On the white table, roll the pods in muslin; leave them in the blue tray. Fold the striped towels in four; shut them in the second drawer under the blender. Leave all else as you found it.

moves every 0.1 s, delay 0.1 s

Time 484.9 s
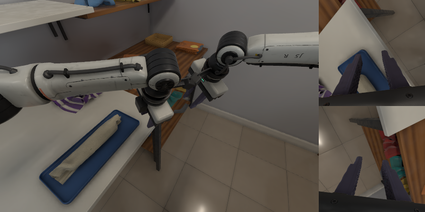C545 R530594353483593532455463581041e607519295 L489594330482593533545537419042e427534292 E490545

L500500500 B527502571
B525502568
B524501564
B522501559
B520501554
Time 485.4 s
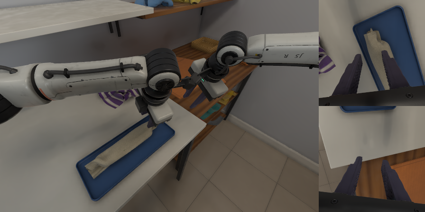C544 R530594353483593532455463581041e607519295 L489594330482593533545537419042e428534292 E490545

B518501549
B516501543
R501500499 L501500500 B514500537
B512500531
B509500524
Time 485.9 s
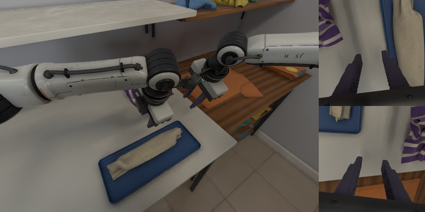C545 R530594353483593532455463581041e607519295 L489594330482593533545537419042e428534292 E490545

B506500517
R501499500 L501499500 B504500510
hold
R501500500 L501500500
hold
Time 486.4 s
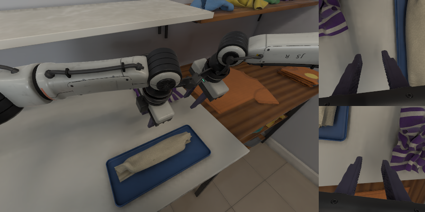C545 R531594353483593533455463581041e608519295 L489594330482593533545537419042e428534292 E490545

hold
hold
R501500508 L501500508
R501500517 L502500517
R501502523501500501500 L503501523501500500500
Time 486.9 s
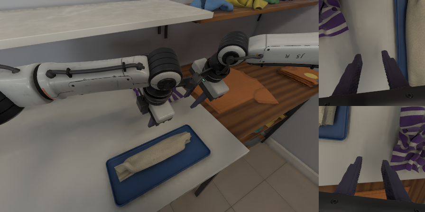C544 R531594354483593533455463581041e607519296 L490594331482593533545537419042e429534292 E490545

R501503525 L503502525502500501500
R502503527502500501500 L503504527
R501504528 L503505528
R500506529 L502506529502501500500
R499507529502500501500 L501507529
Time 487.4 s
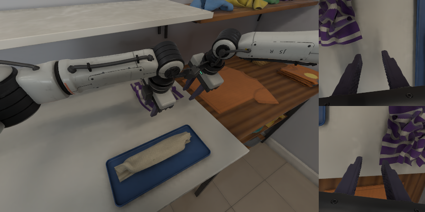C544 R532596368481592534456461581041e603521299 L491596345480592533545539419042e435535293 E490545

R498509528 L499509528502500501500
R498510527502500501503 L499510527502500501500
R496511525502500501500e485506509 L497511525502500501500
R495511522502501501500 L495512522502501500500
R494512519 L494512519502501500500
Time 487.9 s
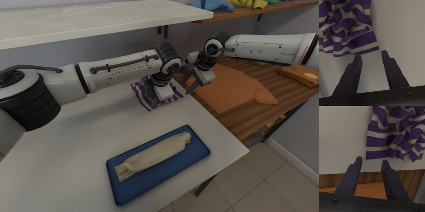C544 R530601384480591536456458580041e594526305 L490601361479591536544542420042e443538293 E490545

R493512517502500500500 L493512517502500501500
R493514514 L494514514
R494516512 L495516511
R495516510 L495515509
R496514507 L496514507
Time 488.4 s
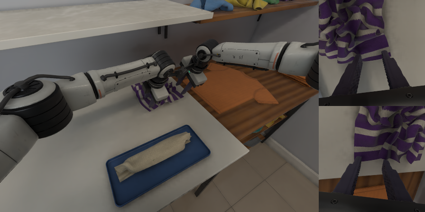C544 R527609393479590538457457579044e586531309 L487609369479590538543544421042e447542293 E490545

R498508504 L498508504
hold
hold
L500500500
hold
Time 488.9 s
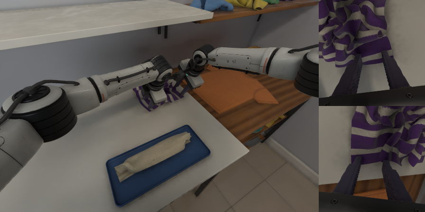C544 R526613395479590538457456579044e583534310 L486613371479590538543544421042e448544292 E490545

R500501500 L500501500
R500502500500500501500 L501502500500500499500
R500502500 L501503500
R500502500 L500503500
R500503500 L500503500
R500503500 L500502500
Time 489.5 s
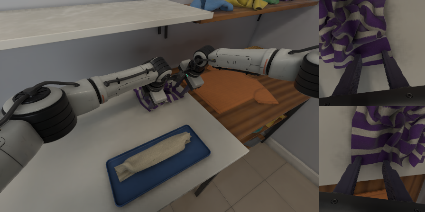C544 R526614395479590538457456579044e584535310 L486614371479590538543543421042e447545292 E490545

R500502500500500500497 L500502500
R500501500500500500490
R500501500500500500490
R500501500500500500505
hold
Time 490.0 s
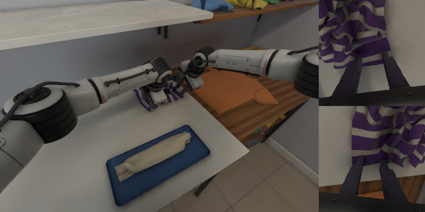C544 R526614395479590538457456579034e584535310 L486614371479590538543543421042e447545292 E490545

hold
R500500501
hold
hold
R500502500 L500503500
R500503500 L499504499501500501500
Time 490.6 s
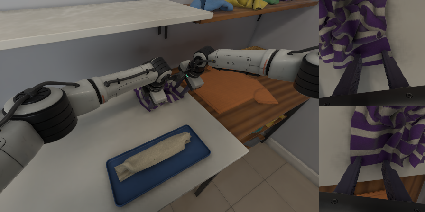C544 R526614395479590539457456579043e584535310 L486614371479590538543543421042e448545293 E490545

R500503498500500499500 L497504497500501500500
R501503495499501499500 L494504494499501500503e488498501
R501503493 L492504492499501500503e486496502
R502503492498500499500 L492504491498501500503e485500500
R502503491 L491505490e484502499
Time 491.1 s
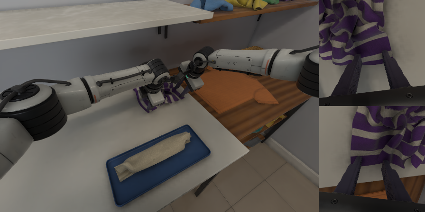C544 R526614393480590538457457579043e584534310 L484614369480590539542544420044e443544293 E490545

R501503491498500499500 L490505490498501499500
R501503490498500499500 L489505488497501499500
R502503489498500499500 L489505487497501500500
R503503488498500499500 L490505485498501500500
R503503488498500499500 L490505484498501500500
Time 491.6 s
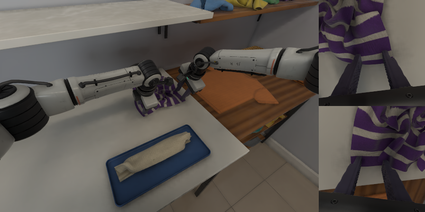C544 R527614387481592535457460581043e587533309 L479614363483591536541540418044e433544293 E490545

R503504487498500499500 L490505484497502499500
R503504487497500499500 L490505484497502499500
R503504487497500498500 L490505483497501500500
R503504486497500498500 L491505483497501500500
R504504486e506495497 L492505482497502500500
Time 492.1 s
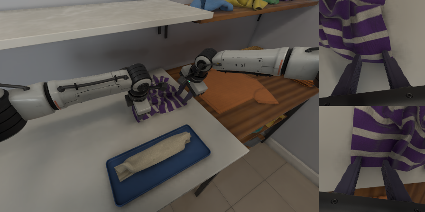C544 R528614380483593532456464582043e590531308 L475614354485593534539537416044e423544291 E490545

R504504486498500499500 L492505481497502499500
R505504487497500499500 L493506481497501499500
R505504487497500499500 L494506481497501500500
R505504487497500499500 L496505481497502500500e491500497
R505504488 L498505482497502500500e492500497
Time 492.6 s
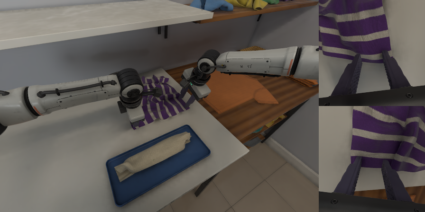C544 R530615373484595528455468583043e593529306 L472615345488594531537533413044e415545288 E490545

R505504489498500498500 L499506483497501500500e493501497
R505504489498500498500 L500506483497501499500e495501498
R505504490498500499500 L501505484497501500500
R505504490498500499500 L502505485498501500500
R505504491498500499500 L503505486498502500500
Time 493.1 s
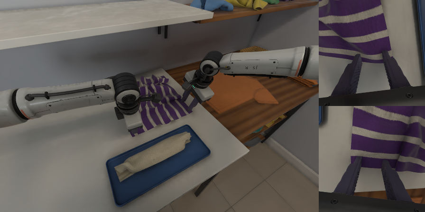C544 R532615368486596526455471584043e596528305 L472615337490596527535529411044e411544287 E490545

R504503492498500499500 L502505487
R504503493 L502505489498501500500
R503503494499500499500 L503505490
R502503496 L502505493498500500500
R501503499499500500500
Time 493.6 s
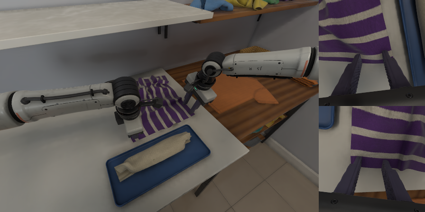C544 R534615364488596523454474585043e598528304 L474615331491596526534527410044e410544287 E490545

R501503500
hold
hold
R501501500499500499500 L500503499498500499500
R501499500497501498500 L500501499496499499500
R500498500495501497500 L499500500495498498500
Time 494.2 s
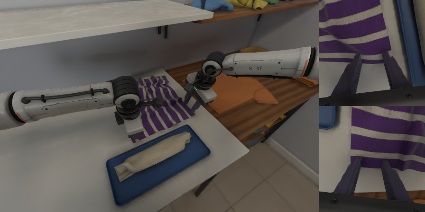C544 R534615364488597522454475585043e598528304 L474615331492597524534525409044e410545286 E490545

R500498500494501497500 L499499499494498497500
R500500498493501496500 L499500498493497497500
R501501497492501496500 L500501496492497497500
R502502496492501496500 L500502495492497497500
R502503495493501496500 L500502495492497497500
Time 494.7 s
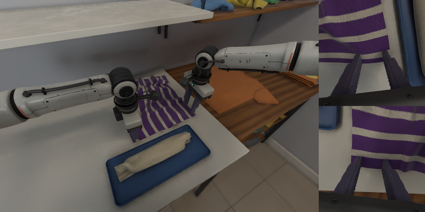C544 R535615363495599510455489588043e591527307 L474615329496599511539512409045e410546286 E490545

R501503495495501497500 L500503495494498497500
R501503496496501498500 L500503495495498498500
R501502497497500499500 L500502497497499499500
hold
hold
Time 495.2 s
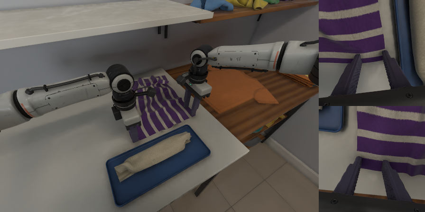C544 R535616360500600500455500590043e586529309 L474616327500600500543500410045e411547286 E490545

hold
R500502500 L500501500
R501505500501500499500 L501504501
R501506500 L501505501
R500505500 L501505500
R500506500 L500505500500500500497
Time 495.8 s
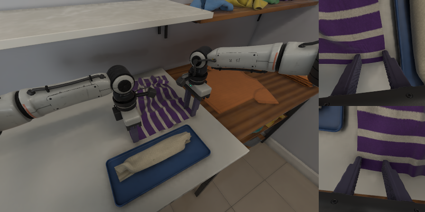C544 R535617361501600501455499589043e586529309 L474617327500600500543500410045e411548286 E490545

hold
R500505500499500500493 L501505500500500500490
hold
L500504499500500500504
R500505500500500500504
